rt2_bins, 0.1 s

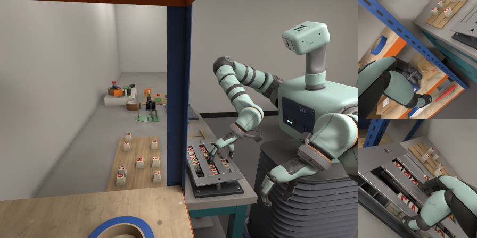R 474 61 39, 3 2 -100, 100 -2 3, 47, tips 12 12 103, 18 73 105, 4 69 105. L 449 349 121, 0 0 -100, -100 0 0, 34, tips 13 -16 104, 18 -63 106, 4 -63 105. Base. Camera 744 680 470, -15 -92 -37, -99 16 2

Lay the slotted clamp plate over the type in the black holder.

0 128 128 126 128 128 128 153 128 128 128 128 128 128 128 128 128 128 128 128 128 128 128 147 128 128 128 128 128 128 128 128 128 128 128 128
